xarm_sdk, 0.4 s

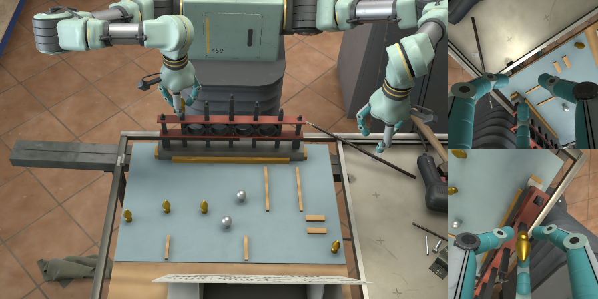R 342 -129 233, -3 0 -100, -100 -2 3, 30, tips 0 -22 146, 19 11 146, -21 12 146. L 468 360 273, 0 0 -100, 100 -5 0, 46, tips 0 31 147, 26 -15 146, -27 -16 146. Base. Camera 1276 20 1186, -64 -2 -77, -4 100 0
right.set_servo_cartesian([342.2, -128.6, 233.2, 178.4, 0.1, -88.6])
right.set_gripper_position(179)
right.move_thumb(0.0, -22.5, 145.9)
right.move_index(19.1, 10.8, 146.2)
right.move_middle(-21.2, 12.5, 146.2)
left.set_servo_cartesian([468.1, 360.5, 273.1, 180.0, 0.1, 87.4])
left.set_gripper_position(274)
left.move_thumb(0.0, 31.1, 146.8)
left.move_index(26.3, -15.4, 146.5)
left.move_middle(-26.8, -15.6, 146.4)
base.move(0.0, 0.0, 0.0)

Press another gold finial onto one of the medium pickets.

right.set_servo_cartesian([342.3, -129.2, 242.6, 178.4, 0.1, -88.6])
right.set_gripper_position(191)
right.move_thumb(0.0, -23.8, 146.0)
right.move_index(21.6, 12.0, 146.3)
right.move_middle(-21.2, 11.9, 147.1)
left.set_servo_cartesian([468.4, 360.4, 273.0, 180.0, 0.1, 87.4])
left.move_index(26.6, -15.3, 146.4)
left.move_middle(-26.4, -16.1, 146.3)
base.move(0.0, -0.1, 0.0)
